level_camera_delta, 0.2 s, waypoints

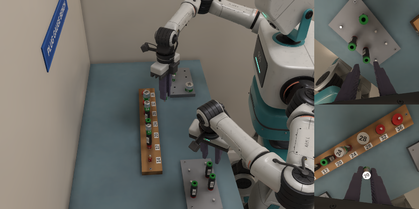R 29 842 1058, 1 100 1, 57 -1 82, 19. L 180 879 765, 14 97 22, -86 0 51, 34. Base. Camera 991, 0 65 76, 100 0 0

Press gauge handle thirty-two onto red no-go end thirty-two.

R475494453499500501490 L500500500500500500500
